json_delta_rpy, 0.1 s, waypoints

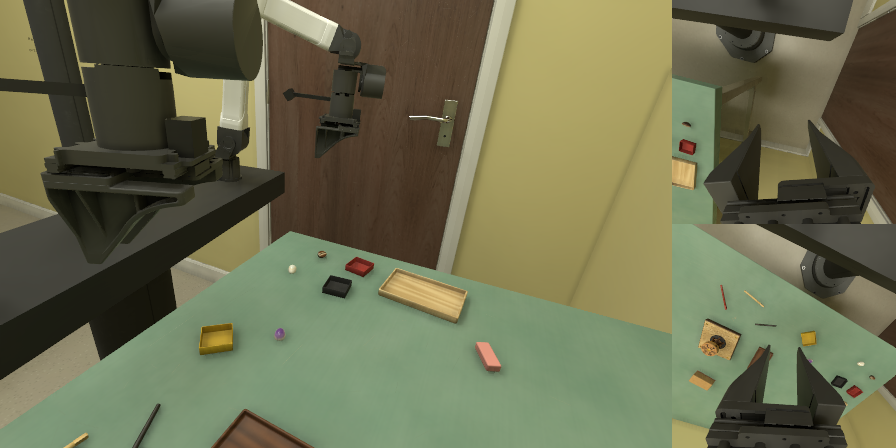R 319 -257 183, 0 -2 -100, -28 96 -2, 36. L 296 357 151, -4 -3 -100, -22 97 -2, 63. Camera 587 -454 334, -25 88 -41, 95 30 6

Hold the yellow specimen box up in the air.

{"right": {"position": {"x": 10.2, "y": -8.1, "z": -2.7}, "rotation": {"roll": 0.0, "pitch": 0.7, "yaw": 7.1}}, "left": {"position": {"x": 7.0, "y": -40.2, "z": -6.2}, "rotation": {"roll": -1.9, "pitch": 3.8, "yaw": 6.3}}}
